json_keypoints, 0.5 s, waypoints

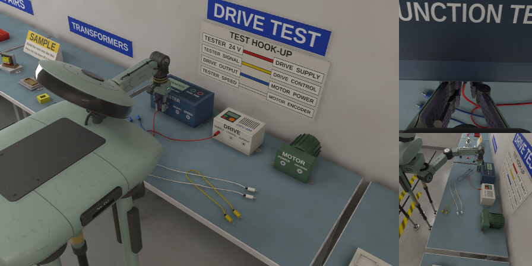R 774 301 63, 4 0 -100, -1 -100 0, 12. Base. Camera -371 -671 1053, 67 44 -60, 58 -81 5
{"arm": {"points": [769.3, 301.2, 182.9, 774.3, 317.3, 63.0, 773.8, 285.1, 63.0]}, "base": [0.0, 0.0, 0.000]}

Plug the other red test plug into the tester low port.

{"arm": {"points": [784.3, 300.9, 182.0, 791.8, 311.0, 62.3, 791.5, 291.0, 62.2]}, "base": [-0.4, 0.0, 0.000]}
